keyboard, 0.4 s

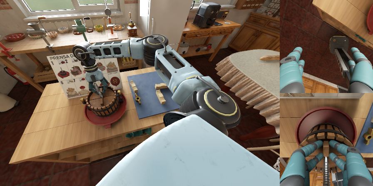R -229 427 353, 6 98 -18, 96 -1 27, 14, tips 19 -16 131, 19 14 131, -19 14 131, -19 -15 131. L -412 240 -91, 0 100 0, 72 0 69, 112, tips 19 66 131, 19 -66 131, -19 -66 131, -19 66 131. Base. Head -44 52. Camera 584, 0 79 61, 100 0 0

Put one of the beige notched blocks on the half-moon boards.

R> d1 r8 z7 index 0 2 0 middle 0 2 0
